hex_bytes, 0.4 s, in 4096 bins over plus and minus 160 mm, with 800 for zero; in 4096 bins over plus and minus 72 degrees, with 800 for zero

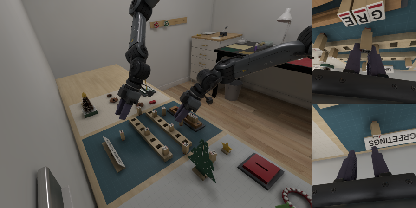R -182 398 576, -48 82 -32, 55 0 -83, 33. L 70 445 594, -56 83 -5, 9 0 -100, 19. Base. Camera 505, -4 52 85, 100 7 0

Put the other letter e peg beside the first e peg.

802808800800800800A6C7536F15C19508019EFFFF800800800
